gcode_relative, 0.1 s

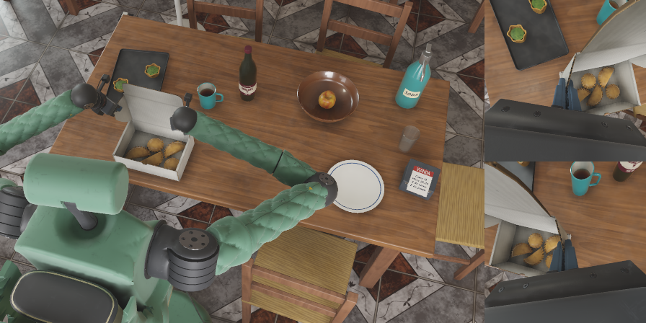R 670 1 210, 46 20 -87, 41 -91 1, 2. L 670 281 210, 46 -20 -87, -41 -91 -1, 2. Base. Camera -309 -484 1809, 48 13 -87, 27 -96 0

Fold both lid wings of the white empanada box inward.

T1 G91 G1 X-0.8 Y3.7 Z0.0 A0.2 B0.3 C-6.4 S0.4
T2 G91 G1 X-0.4 Y-4.3 Z0.9 A0.0 B0.3 C6.4 S0.0
